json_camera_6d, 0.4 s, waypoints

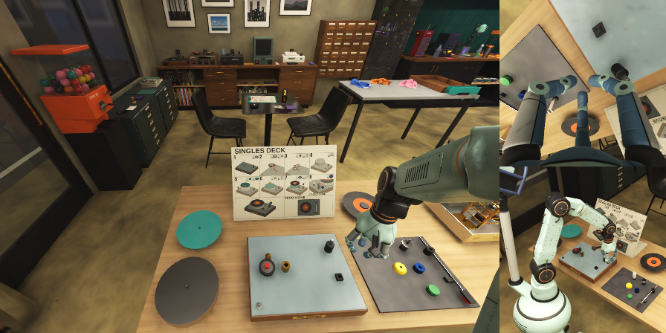R 331 242 590, -1 80 60, -49 -53 69, 22, tips 0 -19 147, 17 9 147, -16 9 146. Base. Camera 681, 0 -79 -61
{"arm": {"position": [0.331, 0.242, 0.590], "rotation": [-0.869, 0.289, -0.401, -0.494, -0.529, 0.690], "gripper": 0.022, "thumb": [0.000, -0.019, 0.147], "index": [0.017, 0.009, 0.147], "middle": [-0.016, 0.009, 0.146]}, "base": [0.000, 0.000, 0.000]}

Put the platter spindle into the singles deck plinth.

{"arm": {"position": [0.477, 0.213, 0.622], "rotation": [-0.870, 0.297, -0.394, -0.494, -0.525, 0.693], "gripper": 0.022, "thumb": [0.000, -0.018, 0.146], "index": [0.017, 0.009, 0.147], "middle": [-0.017, 0.009, 0.146]}, "base": [0.000, 0.000, 0.000]}
